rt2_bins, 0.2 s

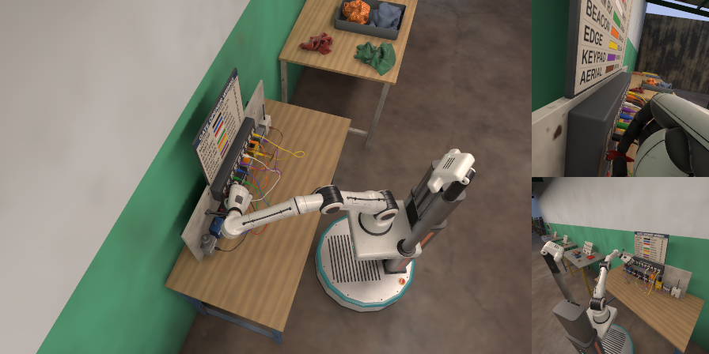R 778 -101 249, 30 -46 -84, -45 -84 31, 0, tips 24 52 155, 26 80 157, 9 64 89, -15 61 79, -31 59 72. Base. Camera 560 721 1819, 2 -50 -87, -100 5 -5

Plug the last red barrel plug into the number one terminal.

0 131 127 128 127 128 128 254 128 128 128 128 128 128 128 128 128 128 128 128 128 128 128 128 128 128
